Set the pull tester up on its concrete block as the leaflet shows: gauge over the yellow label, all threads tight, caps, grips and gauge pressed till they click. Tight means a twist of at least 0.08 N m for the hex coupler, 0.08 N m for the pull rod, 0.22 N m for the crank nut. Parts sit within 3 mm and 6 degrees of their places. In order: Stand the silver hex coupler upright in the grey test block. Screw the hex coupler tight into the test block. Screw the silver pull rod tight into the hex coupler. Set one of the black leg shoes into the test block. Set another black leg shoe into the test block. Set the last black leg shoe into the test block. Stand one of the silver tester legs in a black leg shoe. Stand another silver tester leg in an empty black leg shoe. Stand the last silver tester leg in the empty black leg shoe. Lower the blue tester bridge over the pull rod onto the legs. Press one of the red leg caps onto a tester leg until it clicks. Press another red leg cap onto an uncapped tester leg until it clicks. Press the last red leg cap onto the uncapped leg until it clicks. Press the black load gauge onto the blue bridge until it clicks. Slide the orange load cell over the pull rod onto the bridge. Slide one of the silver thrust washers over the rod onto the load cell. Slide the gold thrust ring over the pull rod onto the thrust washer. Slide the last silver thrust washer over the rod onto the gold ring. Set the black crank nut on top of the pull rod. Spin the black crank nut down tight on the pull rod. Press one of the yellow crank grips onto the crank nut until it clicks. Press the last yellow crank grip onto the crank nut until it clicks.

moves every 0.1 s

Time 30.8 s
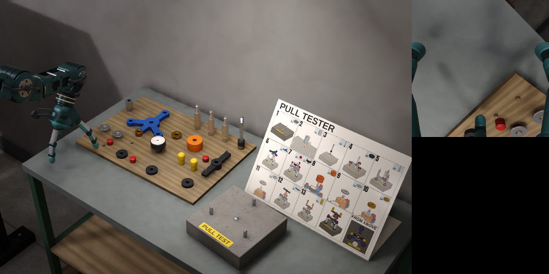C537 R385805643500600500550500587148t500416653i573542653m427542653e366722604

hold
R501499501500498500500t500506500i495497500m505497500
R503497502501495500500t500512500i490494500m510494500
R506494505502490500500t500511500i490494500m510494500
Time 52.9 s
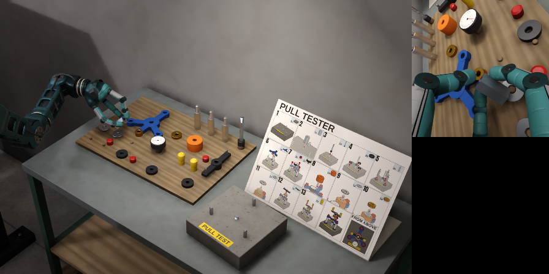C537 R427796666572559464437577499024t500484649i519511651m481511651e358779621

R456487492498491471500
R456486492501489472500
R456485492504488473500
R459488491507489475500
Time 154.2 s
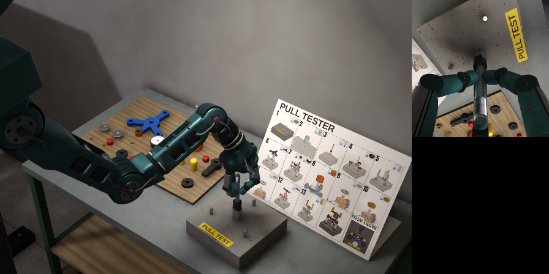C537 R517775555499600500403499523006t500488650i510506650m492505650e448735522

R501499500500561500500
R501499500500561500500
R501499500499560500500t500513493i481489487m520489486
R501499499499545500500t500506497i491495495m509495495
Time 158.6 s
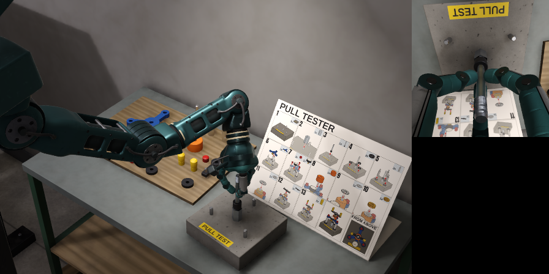C537 R517775554500600500478500597010t500487650i512507651m489506651e460718533

R500500500500500500500m502499499
Ri498499499
Rt500501500
R500500501500485500500m503498499
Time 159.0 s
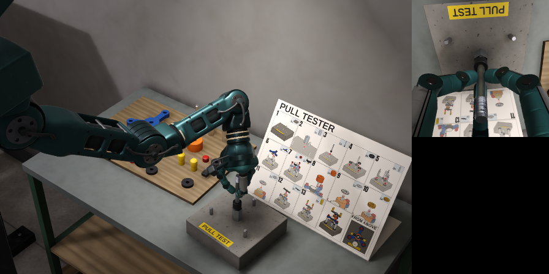C537 R517775555500600500476500597010t500487650i512507651m489506651e460718533

R500500501500464500500i497498498m503498498
R499500501500448500500t500502499
R499500500500442500500
R499500499500440500500
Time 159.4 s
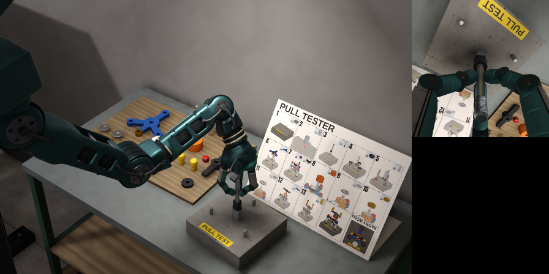C537 R517775555499600500417499555009t500487650i512507650m491505650e452730528

R500500499501440500500t500498501i501500501m499501501
R500500499501440499500t500505498i492495496m508495496
R501500499501443499500t500513494i483490490m517490489
R501500499500471499500t500517490i477487484m522487483
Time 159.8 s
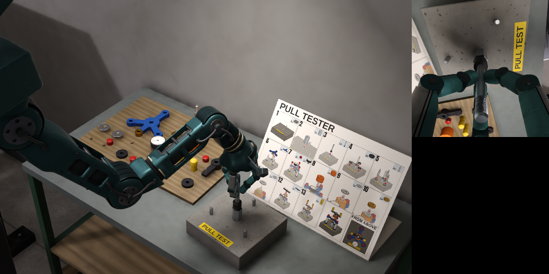C537 R517775555500600500403500477006t500488650i511506651m492505650e447738519

R501500499500510500500m521488484
R501500499500539500500t500515491
R501500499500554500500
R501500499500559500500
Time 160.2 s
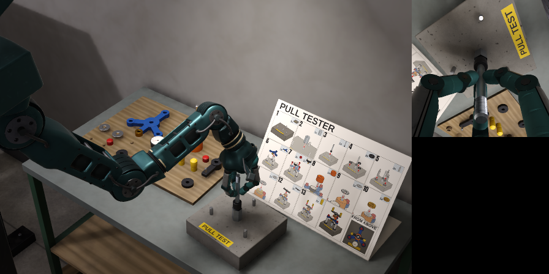C537 R517775555500600500406500534006t500489650i511506650m492505650e448735522

R501500500500561500500
R500500500500561500500
R500500500500560500500t500513493i481489487m519489487
R500499500499545501500t500506497i491495495m509495495
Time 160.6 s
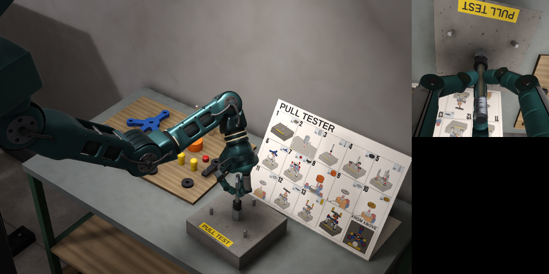C537 R518775555500600501464500593006t500489650i511506650m492505650e457724531

R500499500499525501500t500499500i500500501m499500500
R499499500500495500500i501500500
R499500500501467500500
R499500500500449500500
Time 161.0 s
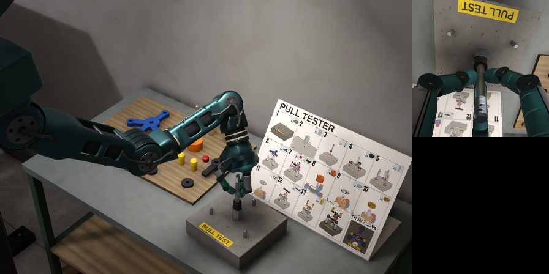C537 R517775555499600501447499585010t500487650i513507651m490506651e457723531

R500500500500442500500
R500500500500440499500t500502499i498499499
R500500499500440499500t500497501i502501501m498501501
R500500499501440499500t500504498i491495496m508496496
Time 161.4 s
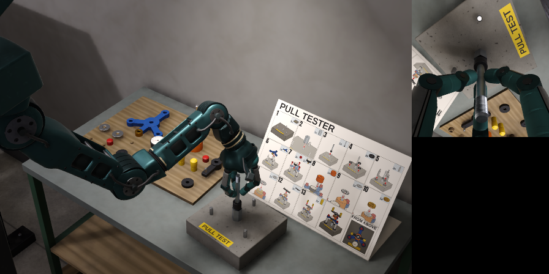C537 R517775555499600499401499515011t500486651i513508651m489506651e449735523

R500500499501442500500t500512494i482490489m517490489
R501500499501470499500t500518491i477487484m523487484
R501500499501509499500t500516491
R501500500500540500500
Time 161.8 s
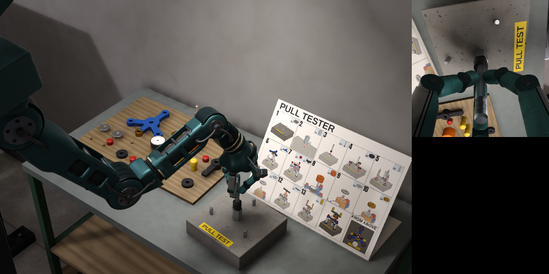C537 R517775555500600500400500493006t500489650i511506650m492505650e447738519

R501500500500555501500t500514492
R501500500500560500500
R500500500500560500500
R500500500499560500500
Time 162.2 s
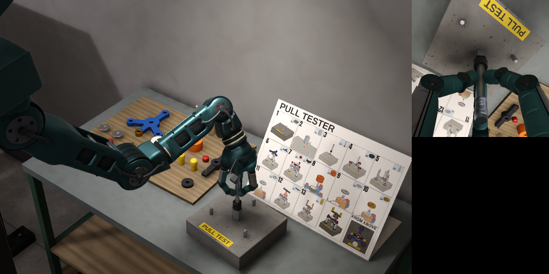C537 R517775555500600501429499571006t500489650i511506650m492505650e452730527

R500500500499559501500t500513493i481489487m519489487
R500499500499545500500t500506497i491495495m509495495
R500499500500525500500t500499500i500500501m500500501
R500499500500495500500i501500500m499500500
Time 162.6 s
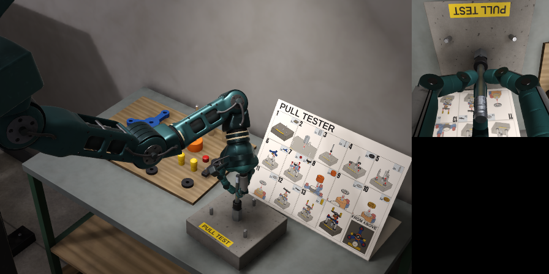C537 R518775555500600500475500597007t500488650i511507651m491505651e460719533

R499500500500467500500
R499501500500449500500
R499500500500442500500m501499499
R500500500500440500500t500502499i499499499
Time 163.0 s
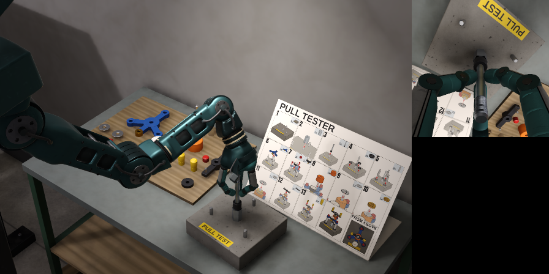C537 R517775555499600500417499555010t500486650i512507651m490506651e452730527

R500500499500440500500t500497502i502501501m498501501
R500500499501440499500t500504498i492495496m508496496
R500500499501443499500t500512494i482490489m517490489
R501500499501471499500t500518490i477487484m523487483
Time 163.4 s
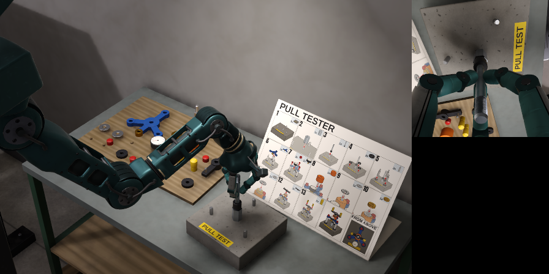C537 R517775555500600500403500477006t500488650i511506650m491505650e447738519

R502499499501510500500t500516491m521488484
R501499500500540500500
R501500500500554500500
R501499500500559500500
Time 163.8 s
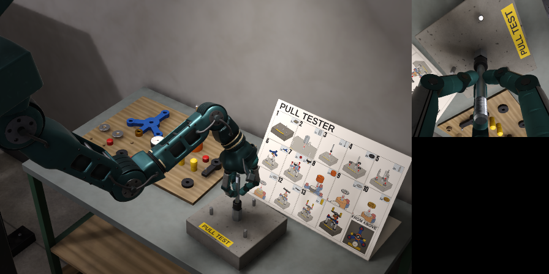C537 R517775555500600501406500533006t500489650i511506650m492505650e448735522

R501499500500561500500
R501499500499561501500
R500499500499560501500t500513493i481489487m519489487
R500499500499546500500t500506497i491495495m509495495
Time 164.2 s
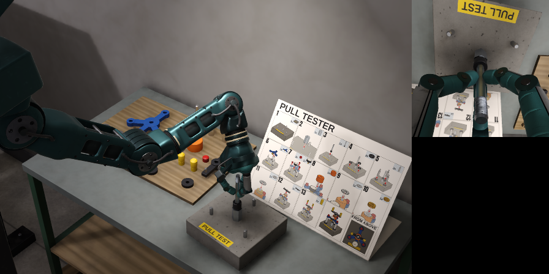C537 R517775555500600500464500593006t500488650i511506650m492505650e457723531

R500499499499526500500t500499500i500500501m499500500
R499499499500510500500i501500500
R499499500500503500500
R500500500i499499499
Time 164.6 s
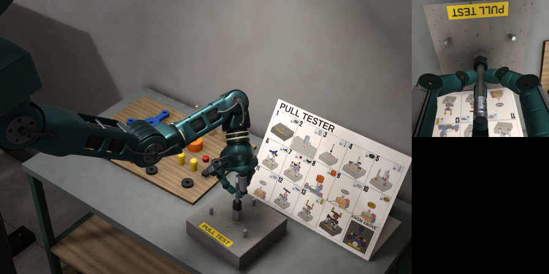C537 R517775555500600500479500598010t500487650i512507651m490506651e460718533

Rt500501499m502499499
R500500500500499500500t500502499
R500500500501484500500i498499499m503498499
R500500500501463500500
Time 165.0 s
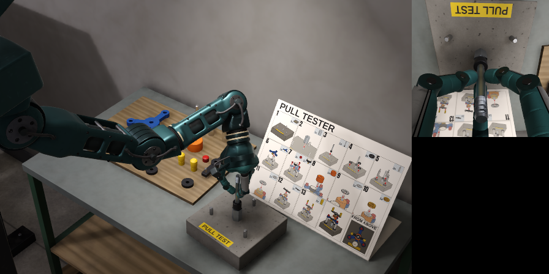C537 R518775555500600500470500596009t500487650i512507651m490506650e459720532

R499500500501448500500
R499500500500442499500t500502500i497498499
R500500499500440499500t500503499i497498498m503498498
R500500499500440499500t500497502i500500501m499500501
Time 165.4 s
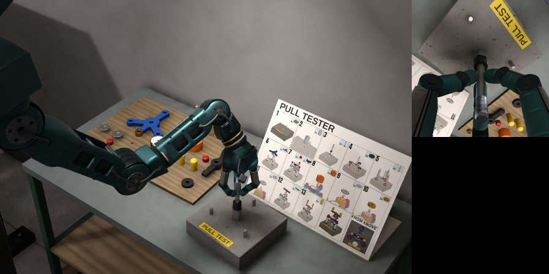C537 R517775555499600500406499535009t500487650i512507651m491505651e450733525

R500500499500440499500t500504498i491495495m508495495
R500500498500443499500t500512494i482490489m517490489
R501500498501471499500t500517490i477487483m523487483
R502500499501509500500i478487485
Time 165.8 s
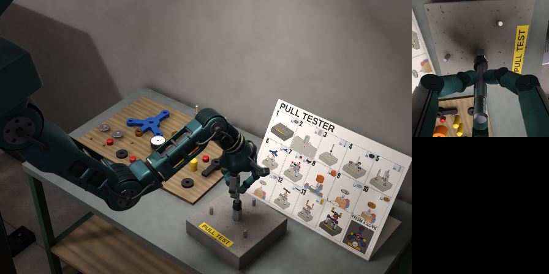C537 R517775555500600501402500479006t500489650i511506650m492505650e446738518

R502499499500539501500
R501499499500554501500i479488485
R501500499500560500500
R501499499500561500500
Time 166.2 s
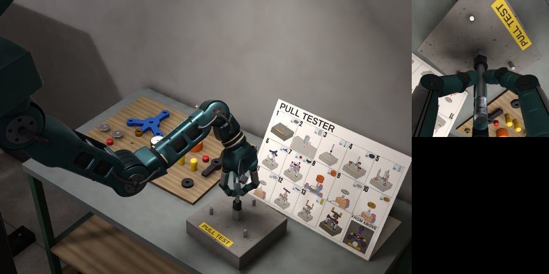C537 R517775555500600501415499553005t500489650i511506650m492505650e450734524

R501499499499561500500
R500499500499560501500t500513493i481489487m519489487
R500499499499546500500t500506497i491495495m509495495
R500499499500525500500t500499500i500500501m499500500
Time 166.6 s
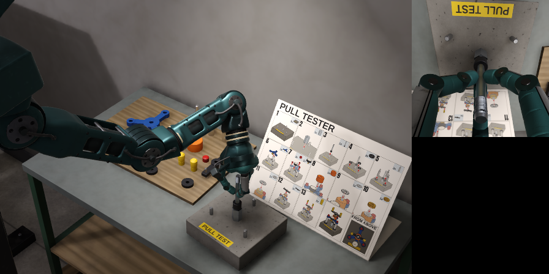C537 R518775555500600500473500596007t500488650i511507651m492505650e459721532

R500499500500495500500i501500500
R499500500500467500500
R499500500500448500500i499499499
R499500500500442500500
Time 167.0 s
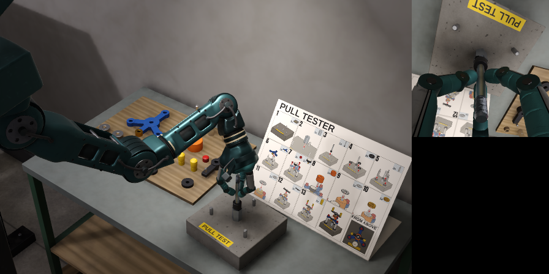C537 R517775555500600501438499579010t500487650i513507651m490506651e454727529

R500500499500440500500t500501499i498499499m502499499
R500500499500440499500t500497502i501501501m498501501
R500500499501440499500t500504499i492495496m508495496
R500500499501442499500t500512494i482490489m518490489
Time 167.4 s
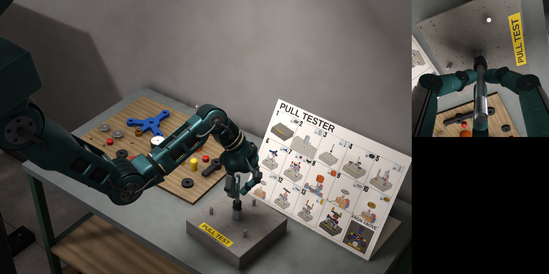C537 R517775555499600500400499494008t500487651i511506651m490506651e448737521

R501500500501470499500t500518490i477487484m523486483
R502500500501509499500t500516491
R501500500501540500500t500514492
R501500500501555500500
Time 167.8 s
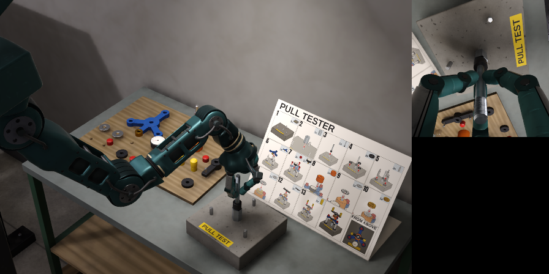C537 R517775555500600501401500512006t500489650i510506650m491505650e447737520

R501500500500560500500
R501500500500560501500
R501500500500561501500
R501499500499560500500t500513492i481489487m520489486
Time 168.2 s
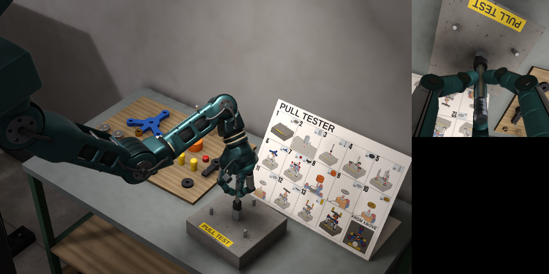C537 R517775555500600501437499578006t500489650i510506650m491505650e454727529

R500499500499545500500t500506497i491495495m509495495
R500499500499525500500t500499500i500500501m500500501
R500499500500495500500i501500500m499500500
R500500500501467500500
